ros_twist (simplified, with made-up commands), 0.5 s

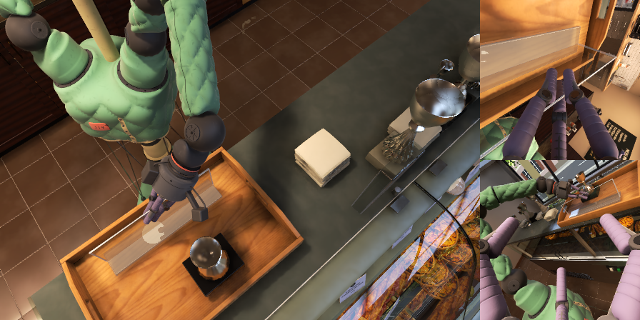R 383 -90 271, 29 95 -7, 95 -30 -12, 102. L 569 314 102, 50 -52 -69, 78 -9 62, 10. Camera 758 556 799, -44 -8 -90, -9 99 -4

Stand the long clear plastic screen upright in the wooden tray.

right_twist: {linear: {x: 0.001, y: -0.001, z: 0.000}, angular: {x: 0.00, y: 0.00, z: 0.00}}
right_gripper: {position: 0.102}
left_twist: {linear: {x: -0.001, y: 0.000, z: -0.012}, angular: {x: 0.01, y: 0.01, z: 0.00}}
left_gripper: {position: 0.050}
